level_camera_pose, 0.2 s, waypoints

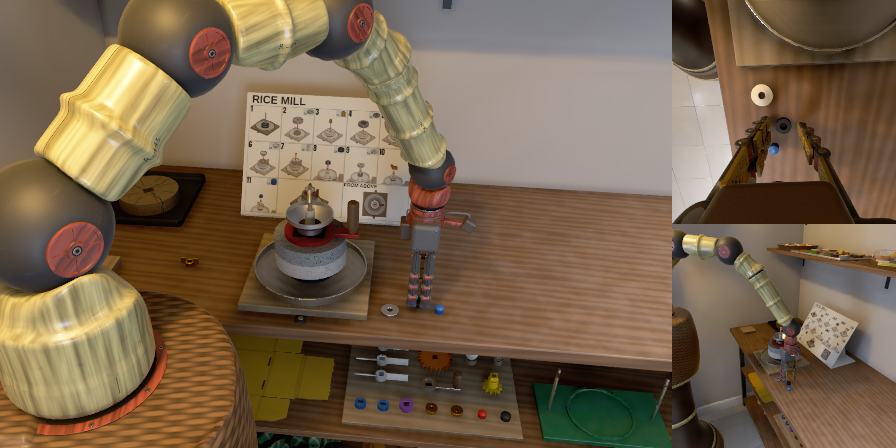R 174 803 1006, -1 100 -1, 11 1 99, 44. Base. Camera 840, 1 54 84, 100 -1 0
R544701501499600499511501599044 B500500500

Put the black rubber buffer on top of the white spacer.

R544704501500600500512500599044 B501500500
